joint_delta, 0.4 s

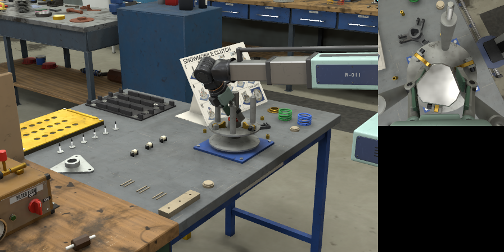R joints -10 84 113 113 -29 -100 -61, 680 0 126, -18 -51 -84, -94 34 0, 65. Torso joints 701. Base. Camera -333 1516 795, 59 -72 -36, -78 -62 -2

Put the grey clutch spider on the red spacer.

R500508500500499493496499 B500500500
